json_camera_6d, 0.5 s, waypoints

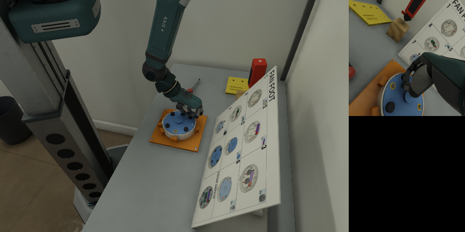R 62 7 813, 5 70 72, 96 16 -23, 0, tips 18 39 105, 20 49 106, 7 43 64. Base. Camera 632, -5 -70 -71
{"arm": {"position": [0.062, 0.007, 0.813], "rotation": [0.277, -0.699, 0.659, 0.959, 0.163, -0.230], "gripper": 0.000, "thumb": [0.018, 0.039, 0.105], "index": [0.020, 0.049, 0.106], "middle": [0.007, 0.043, 0.064]}, "base": [0.000, 0.000, 0.000]}

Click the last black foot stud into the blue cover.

{"arm": {"position": [0.060, 0.003, 0.807], "rotation": [0.277, -0.698, 0.661, 0.960, 0.163, -0.229], "gripper": 0.000, "thumb": [0.020, 0.050, 0.100], "index": [0.021, 0.041, 0.101], "middle": [0.007, 0.044, 0.063]}, "base": [0.000, 0.000, 0.000]}
